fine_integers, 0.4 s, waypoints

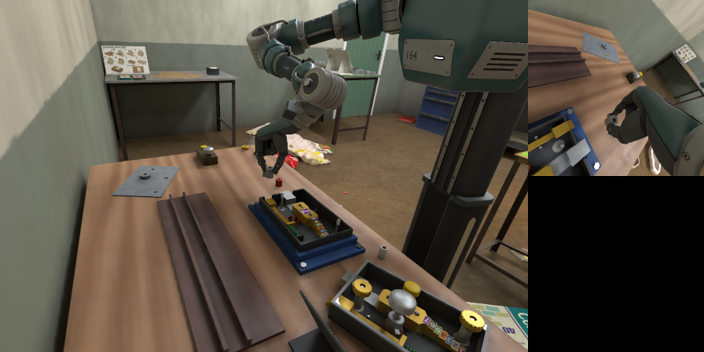R 374 -78 73, 0 0 -100, 73 -68 0, 6, tips 16 31 124, 16 61 125, 7 45 63, -10 42 57, -22 41 52. Base. Camera 508 532 361, -17 -88 -45, -98 17 4
37428,-7752,7342,28758,12549,-20,640,1552,3132,12399,1582,6087,12532,657,4458,6307,-1020,4159,5665,-2151,4094,5155,0,0,0

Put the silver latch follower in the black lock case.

36228,-1486,9878,24784,19262,-22,0,1622,4152,12129,1742,5118,12265,654,4443,6307,-1046,4167,5657,-2134,4160,5081,2,13,0
